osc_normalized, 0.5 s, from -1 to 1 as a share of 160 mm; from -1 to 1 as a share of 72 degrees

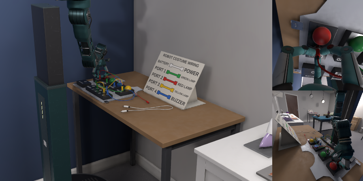R 382 379 39, -2 -1 -100, -27 -96 2, 14, tips 0 -15 132, 14 8 135, -13 8 135. Base. Camera -753 -1921 825, 50 80 -33, 85 -53 0

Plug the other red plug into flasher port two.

[0.083, -0.054, 0.407, -0.033, -0.013, 0.126, 0.69, 0.000, -0.028, 0.026, 0.014, 0.011, 0.006, -0.020, 0.010, 0.006, 0.000, 0.000, 0.000]
